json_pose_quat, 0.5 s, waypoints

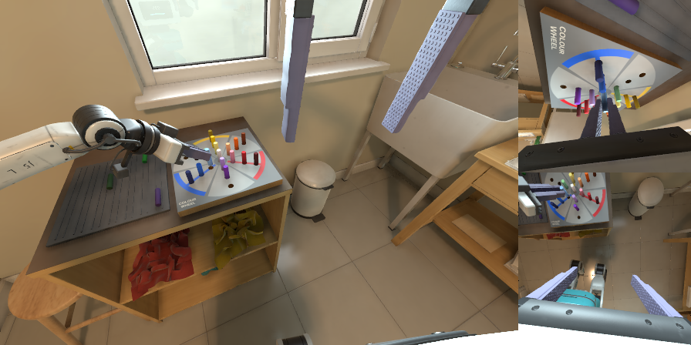R 342 -147 324, 0 0 -100, 0 -100 0, 128. L 603 86 89, 49 -51 -71, 72 70 0, 14. Base. Camera 150 -12 451, 70 -10 -71, -15 -99 0
{"right": {"position": [0.342, -0.147, 0.324], "rotation": [0.000, -1.000, 0.000, 0.000], "gripper": 0.128}, "left": {"position": [0.603, 0.086, 0.089], "rotation": [0.353, 0.360, 0.850, -0.149], "gripper": 0.014}, "base": [0.000, 0.000, 0.000]}

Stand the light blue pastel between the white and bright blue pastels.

{"left": {"position": [0.604, 0.087, 0.080], "gripper": 0.010}}
